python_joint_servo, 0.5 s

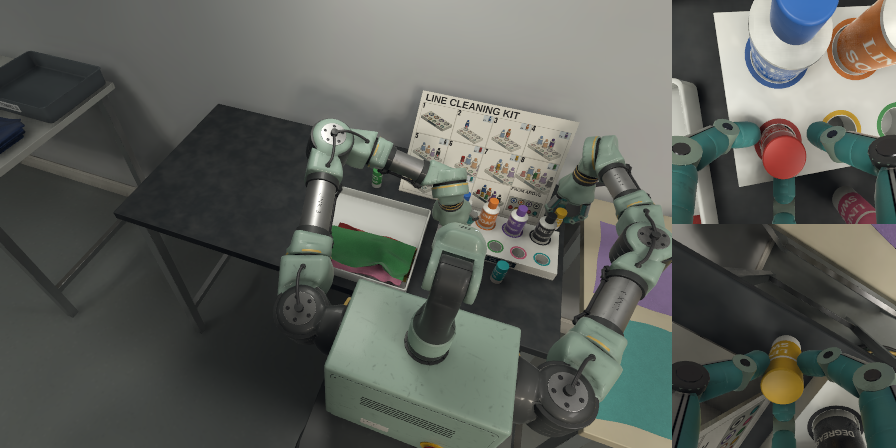R joints 97 27 -96 49 -119 106 -11, 672 -283 58, 8 0 -100, -100 2 -8, 25, tips 0 -21 146, 17 10 146, -18 10 146. L joints 109 17 -108 107 -115 73 6, 515 -11 59, 31 -18 -93, 36 -88 29, 41, tips 0 28 147, 25 -15 146, -24 -14 146. Torso joints 241. Base. Camera -291 33 946, 61 22 -76, 35 -94 0
right.servo_j([1.691, 0.470, -1.675, 0.847, -2.077, 1.844, -0.190])
right.gripper.move(0.025)
right.move_thumb(0.000, -0.021, 0.146)
right.move_index(0.017, 0.010, 0.146)
right.move_middle(-0.018, 0.010, 0.146)
left.servo_j([1.901, 0.301, -1.886, 1.862, -2.015, 1.278, 0.099])
left.gripper.move(0.041)
left.move_thumb(0.000, 0.028, 0.147)
left.move_index(0.025, -0.015, 0.146)
left.move_middle(-0.024, -0.014, 0.146)
torso.move(0.241)
base.move(0.000, 0.000, 0.000)

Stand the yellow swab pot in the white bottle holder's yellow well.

right.servo_j([1.691, 0.470, -1.675, 0.848, -2.078, 1.844, -0.190])
right.gripper.move(0.010)
right.move_thumb(0.000, -0.012, 0.142)
right.move_index(0.005, 0.003, 0.140)
right.move_middle(-0.005, 0.003, 0.140)
left.servo_j([1.941, 0.304, -1.863, 1.849, -1.966, 1.304, 0.057])
left.gripper.move(0.042)
left.move_thumb(0.000, 0.029, 0.146)
left.move_index(0.026, -0.015, 0.146)
left.move_middle(-0.025, -0.014, 0.146)
